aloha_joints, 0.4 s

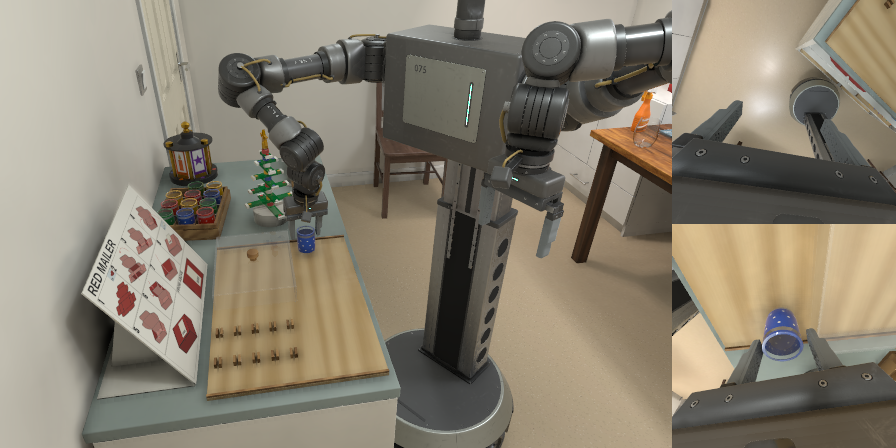R joints 92 23 -129 124 -67 -12 124, 358 -250 70, -9 -19 -98, 89 -45 0, 61. L joints 140 50 -127 128 -75 27 150, 408 351 358, 0 0 -100, -19 -98 0, 110. Torso joints 842. Base. Camera 1099 646 801, -59 -62 -52, -72 70 -1
[2.445, 0.876, -2.209, 2.231, -1.311, 0.463, 2.619, 1.00, 1.600, 0.402, -2.245, 2.163, -1.169, -0.215, 2.170, 0.56, 0.842, 0.000, 0.000, 0.000]

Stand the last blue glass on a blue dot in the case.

[2.445, 0.875, -2.209, 2.229, -1.311, 0.463, 2.618, 1.00, 1.594, 0.400, -2.245, 2.158, -1.167, -0.218, 2.167, 0.40, 0.842, 0.000, 0.000, 0.000]
